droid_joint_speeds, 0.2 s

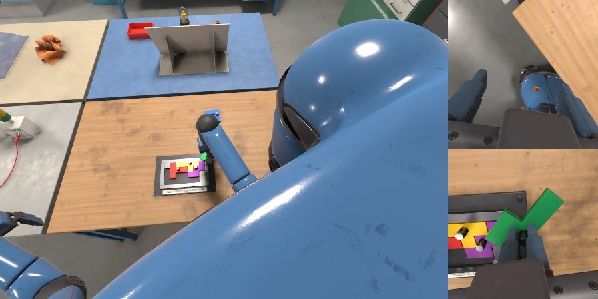R joints 13 -4 106 -1 -102 20, 399 -291 76, 0 -1 -100, -55 -84 1, 13. L joints 15 27 88 0 -114 -15, 562 348 200, 0 0 -100, 0 -100 0, 94. Torso joints 770. Base. Head -45 62. Camera 76 -46 877, 33 -33 -88, -71 -71 0

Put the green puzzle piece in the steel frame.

[-0.74, 0.00, 0.00, -0.01, 0.00, 1.93, 1.00, 0.00, 0.00, 0.00, 0.00, 0.00, 0.00, 0.00, 0.000, 0.000, 0.000, 0.00, 0.00, 0.00]
